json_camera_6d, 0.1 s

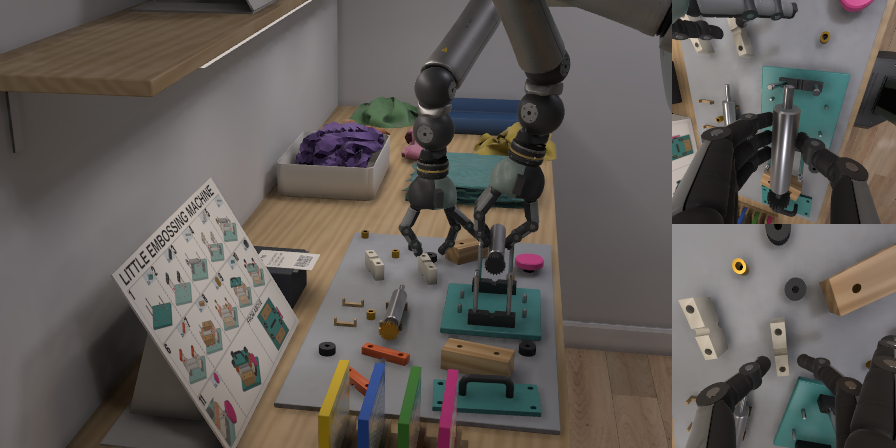R 182 45 1845, 1 94 35, 99 -6 14, 30, tips 0 -25 145, 23 101 130, 0 23 146, -23 103 129. L 283 23 1673, -24 89 39, 96 29 -7, 21, tips 0 20 144, 23 -19 146, 0 -19 146, -23 -19 147. Base. Camera 765, -1 -94 -35
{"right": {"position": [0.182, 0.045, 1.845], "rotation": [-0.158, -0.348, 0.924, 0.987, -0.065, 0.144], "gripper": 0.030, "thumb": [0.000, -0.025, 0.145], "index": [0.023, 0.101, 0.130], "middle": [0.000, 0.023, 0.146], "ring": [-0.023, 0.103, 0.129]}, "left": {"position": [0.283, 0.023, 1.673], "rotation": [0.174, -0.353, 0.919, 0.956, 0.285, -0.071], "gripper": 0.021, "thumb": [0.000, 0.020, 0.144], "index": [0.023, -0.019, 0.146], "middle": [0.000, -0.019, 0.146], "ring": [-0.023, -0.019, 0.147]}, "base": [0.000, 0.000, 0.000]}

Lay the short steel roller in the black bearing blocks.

{"right": {"position": [0.182, 0.044, 1.845], "rotation": [-0.158, -0.348, 0.924, 0.987, -0.065, 0.144], "gripper": 0.030, "thumb": [0.000, -0.025, 0.144], "index": [0.023, 0.103, 0.129], "middle": [0.000, 0.023, 0.147], "ring": [-0.023, 0.102, 0.128]}, "left": {"position": [0.284, 0.049, 1.683], "rotation": [0.183, -0.353, 0.918, 0.954, 0.287, -0.080], "gripper": 0.007, "thumb": [0.000, -0.005, 0.131], "index": [0.023, -0.004, 0.141], "middle": [0.000, -0.003, 0.140], "ring": [-0.023, -0.002, 0.140]}, "base": [0.000, 0.000, 0.000]}
